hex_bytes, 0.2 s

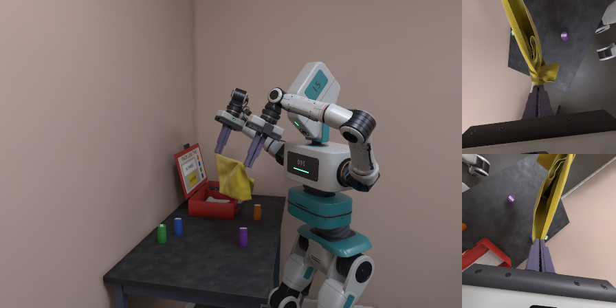R -54 264 1443, -35 91 -23, -73 -42 -54, 2. L 64 263 1183, -41 90 -11, 89 43 19, 4. Base. Camera 669, 0 19 98, 100 0 0

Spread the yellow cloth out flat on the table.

7BA7B67BA7C781A7AAF588328657A982C7EA7FEF3D800800800
